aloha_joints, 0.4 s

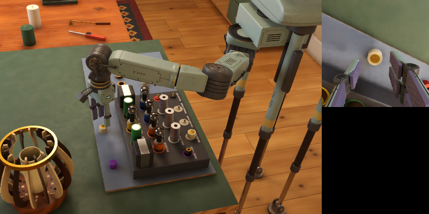R joints -56 106 87 78 75 96 -50, 790 156 69, 0 0 -100, 44 -90 0, 45. Torso joints 551. Base. Camera 881 1125 952, -22 -73 -65, -97 24 6
[-0.977, 1.844, 1.517, 1.369, 1.316, 1.677, -0.874, 0.37, 0.551, 0.000, 0.000, 0.000]

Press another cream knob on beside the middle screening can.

[-0.983, 1.832, 1.526, 1.380, 1.326, 1.662, -0.876, 0.37, 0.550, 0.000, 0.000, 0.000]
